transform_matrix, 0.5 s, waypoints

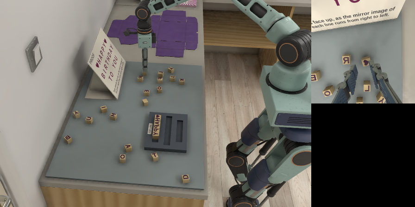R 593 -288 869, 0 1 -100, 14 -99 -1, 32. Base. Camera 437 1048 1793, 6 -75 -65, -100 -8 1
matrix: 0.990 0.140 -0.004 0.593 0.140 -0.990 0.007 -0.288 -0.003 -0.007 -1.000 0.869; gripper: 0.032
base: 0.000 0.000 0.000

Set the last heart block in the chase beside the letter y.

matrix: 0.983 0.184 0.003 0.595 0.184 -0.983 0.000 -0.298 0.003 0.001 -1.000 0.866; gripper: 0.033
